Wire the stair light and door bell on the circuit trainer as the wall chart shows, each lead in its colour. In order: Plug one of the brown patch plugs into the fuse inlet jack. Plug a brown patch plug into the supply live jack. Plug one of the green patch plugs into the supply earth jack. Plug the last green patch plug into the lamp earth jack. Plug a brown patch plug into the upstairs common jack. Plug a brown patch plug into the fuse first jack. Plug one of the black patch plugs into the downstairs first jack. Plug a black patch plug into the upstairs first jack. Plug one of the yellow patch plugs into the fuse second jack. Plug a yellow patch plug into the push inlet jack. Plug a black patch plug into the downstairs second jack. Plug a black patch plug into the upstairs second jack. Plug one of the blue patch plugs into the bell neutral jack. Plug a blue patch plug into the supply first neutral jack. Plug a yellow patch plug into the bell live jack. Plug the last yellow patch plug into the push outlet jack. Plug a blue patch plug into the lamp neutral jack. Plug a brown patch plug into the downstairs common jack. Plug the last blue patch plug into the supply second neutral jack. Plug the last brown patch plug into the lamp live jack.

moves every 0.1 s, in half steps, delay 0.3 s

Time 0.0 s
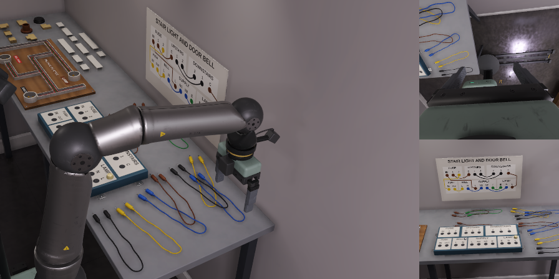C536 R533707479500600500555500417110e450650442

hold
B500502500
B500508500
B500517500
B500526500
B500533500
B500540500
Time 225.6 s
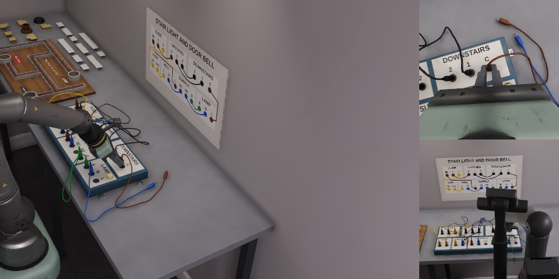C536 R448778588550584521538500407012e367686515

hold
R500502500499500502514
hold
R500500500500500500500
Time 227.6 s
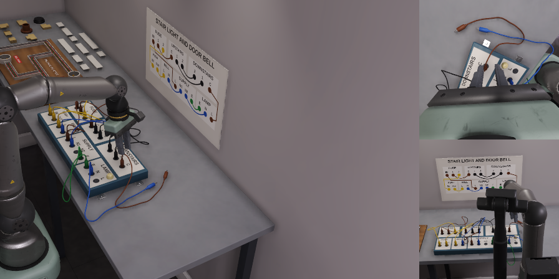C536 R455760581504600497439500421026e382685527

R532506476525562517500
R532512476527562513500
R527516477528562510500
R523524481530560506500
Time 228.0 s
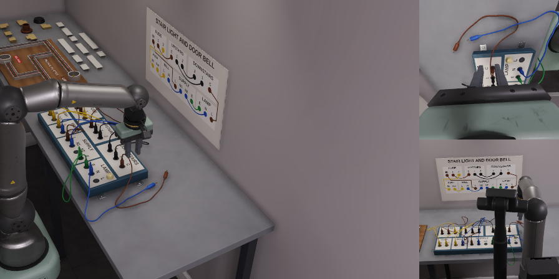C536 R461760576493599513412500453026e386686527

R520528482530562502500
R519532486530562500500
R515534489530562495500
R512538492529562493500
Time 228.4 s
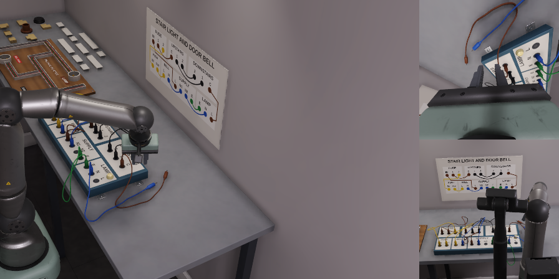C536 R467765572500593538400500499026e384685524

R509538495529562488500
R506534496525556487500
R503530497521548487500
R503524497514538488500
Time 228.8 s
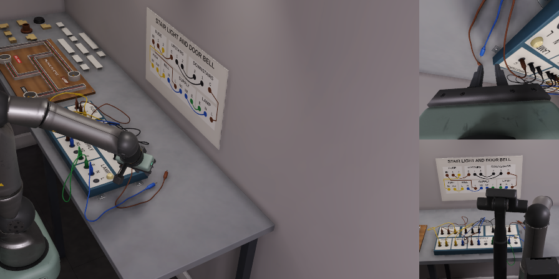C536 R470774570530580553413500550026e375685521

R501516498508524492500
R501508498504512495500
hold
R500500500500502500500
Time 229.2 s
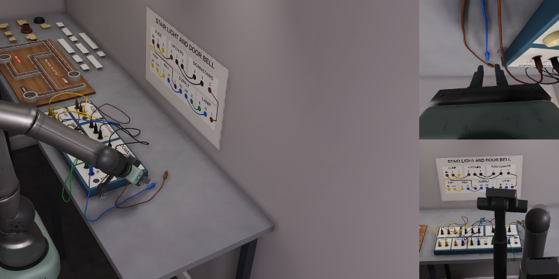C536 R470778569547572550428500569026e370686518

hold
hold
hold
R505506504
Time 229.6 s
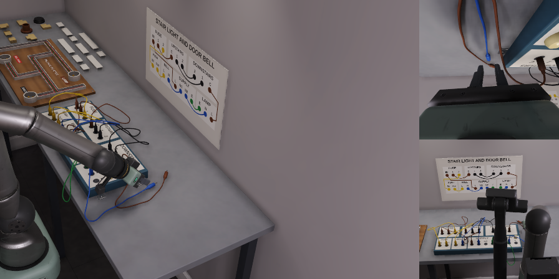C536 R470779569549572549429500571026e370686518

R511514509500498500500
R521524517501496498500
R525532523
R519536517
R510532508503500499500
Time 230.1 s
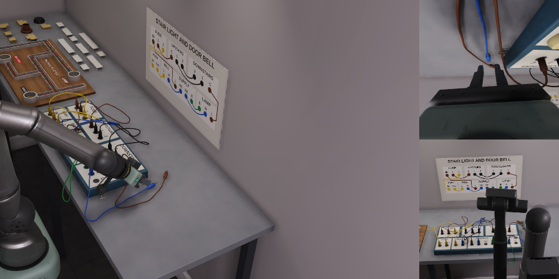C536 R472781570549572550429500570026e375685520

R503520503
R501510503
hold
hold
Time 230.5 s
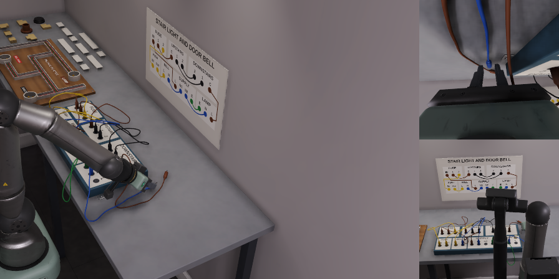C536 R475788574549571551428500570026e383685524

R500500500500500500475
R500500500
hold
hold
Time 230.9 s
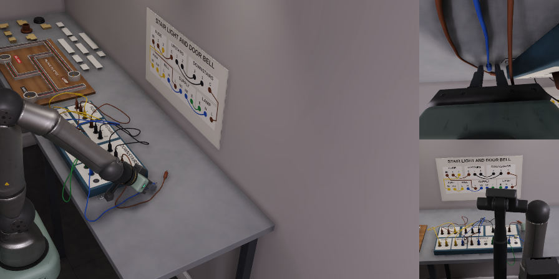C536 R475789574549570551428500569014e384685524

hold
hold
R500486500497494503500
R499470502494488504500
R497462503491480507500
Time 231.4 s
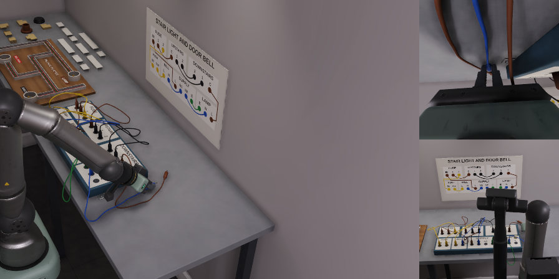C536 R475789574549570551428500569012e384685524

R494458504486474512500
R493452501481468514500
R488442504477462514500
R480436507473456513500
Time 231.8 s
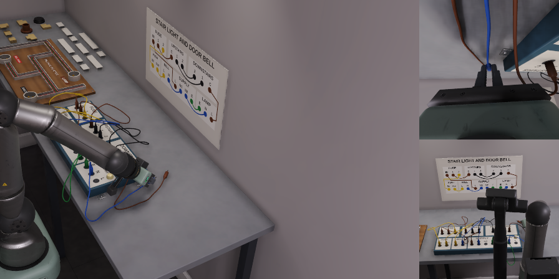C536 R475779575535578552417500556012e381685522

R472434510471454512500
R467438512470454509500
R461444516469452507500
R451450523468452504500
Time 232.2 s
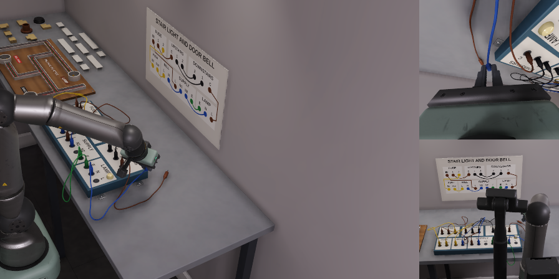C536 R471767576514589544405500530012e381685523

R446458525469454502500
R442466525470456498500
R442476525471458497500
R442484525474458495500
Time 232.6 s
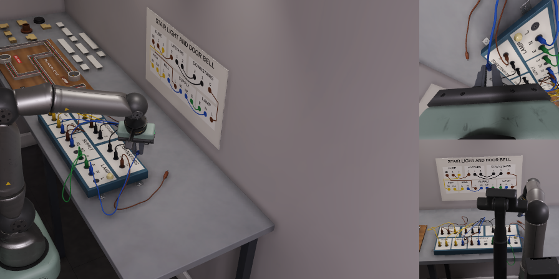C536 R459755581498598521400500490012e382685525

R442490525475460492500
R442496525476462490500
R442500525476462490500
R444502524479462489500
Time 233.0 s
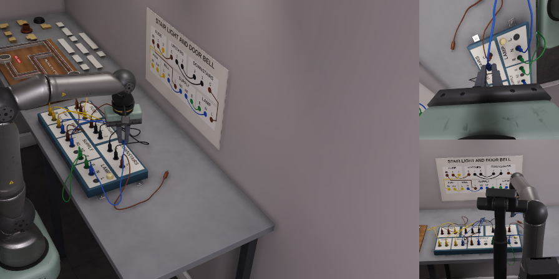C536 R447751586500600502407501463012e380685525

R445502523479462487500
R445502523480462485500
R446504525483464484500
R445508523484464482500
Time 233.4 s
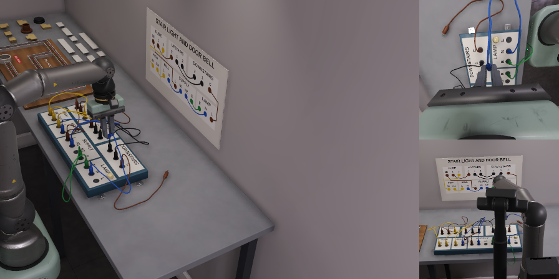C536 R435752591511599487422500438012e377685525

R447512523484462480500
R447514523487462479500
R449518524490462478500
R451524523490462478500
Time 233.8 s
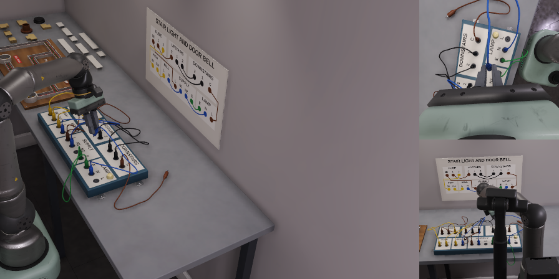C536 R421754597532593479446500416012e375685524

R455532520490462476500
R460540518493462475500
R466548514495462476500
R476550510497464477500
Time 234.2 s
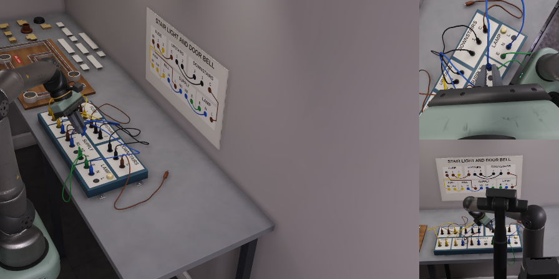C536 R411760602553583485473500404012e373685524

R487546505498470480500
R492538503500476485500
R497526503499486491500
R500514500
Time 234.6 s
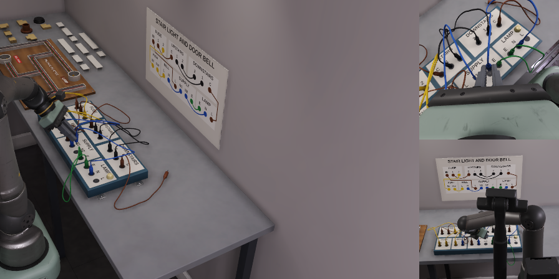C536 R406769604568574497495500400012e373685525

R502506501500498500500
hold
hold
hold
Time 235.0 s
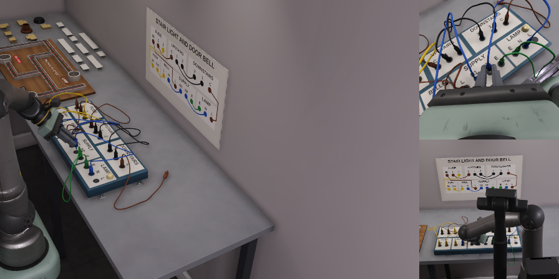C536 R406773604571571502503500400012e373685526

R500506500
R500514500
R500516500
R500516500
R500518500
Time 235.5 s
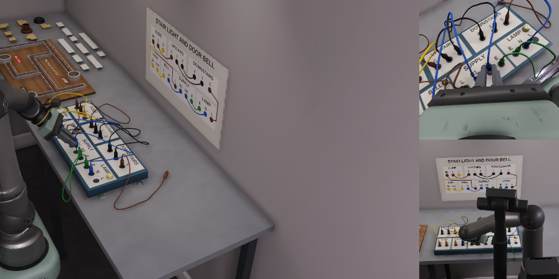C536 R406774604570571502502500400012e373685526

R500520500
R501524498
R500528500
R500524500
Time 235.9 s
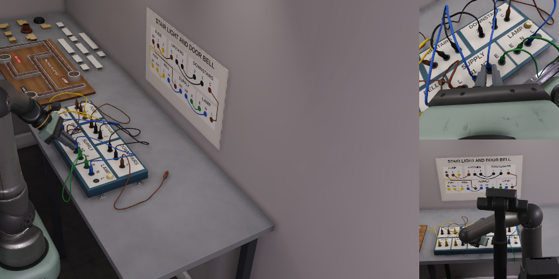C536 R406778604571570502502500400011e375685529

hold
R503504499
R503494499
R503492499
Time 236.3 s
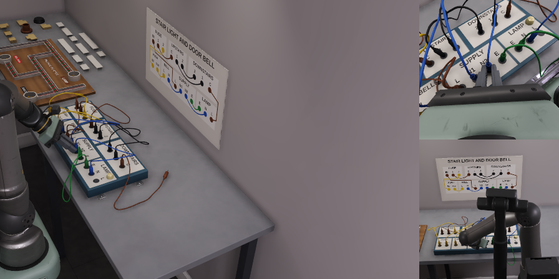C536 R406780604572570502503501400010e376686531

hold
hold
R500504500
R500516500
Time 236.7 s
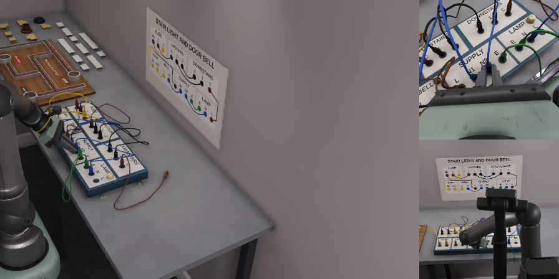C536 R406780604570572502503500400011e375686530

R502518501
hold
hold
hold
R503508499
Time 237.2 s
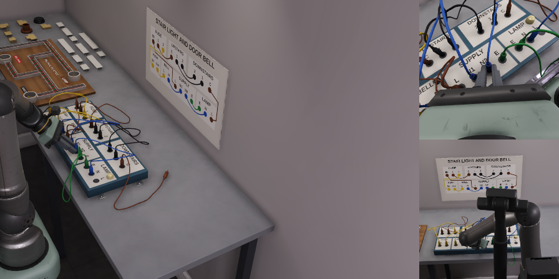C536 R406780604572570502502500400011e376685531

R503500499
R503498499
hold
hold
R500498500500502500511
